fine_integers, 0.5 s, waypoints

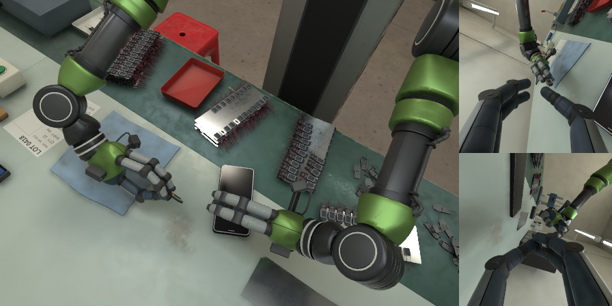R 469 -55 86, -14 99 -10, -37 4 93, 0, tips 0 -7 145, 12 6 146, -12 5 146. L 443 52 128, 23 -97 -4, -36 -4 -93, 15, tips 0 17 145, 12 -16 146, -12 -16 146. Camera 637 151 621, -49 -25 -84, -56 82 9
46892,-5451,8638,-5527,21531,20008,0,0,-653,14481,1151,600,14593,-1152,505,14568,44325,5156,12788,6485,-21048,21006,1519,0,1668,14515,1152,-1570,14631,-1151,-1552,14635

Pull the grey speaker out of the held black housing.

46884,-5465,8639,-5526,21527,20014,0,0,-453,14375,1151,253,14461,-1152,384,14483,44133,3766,11339,1387,-21946,23822,1534,0,1694,14523,1151,-1605,14642,-1151,-1586,14647
